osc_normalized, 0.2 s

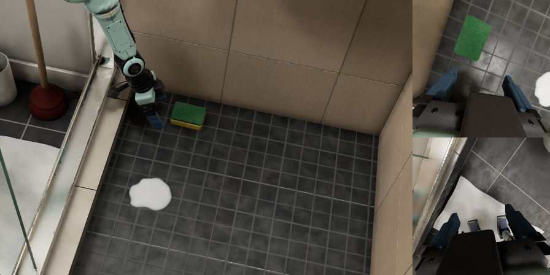R 298 0 313, 0 0 -100, 0 -100 0, 94. L 169 633 175, 21 31 -93, 82 -57 0, 94. Camera 1151 -13 1766, -43 37 -82, 55 83 8

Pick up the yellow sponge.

[0.000, 0.000, 0.000, 0.000, 0.000, 0.000, -1.00, 0.008, 0.038, -0.011, 0.043, -0.022, 0.013, -1.00]
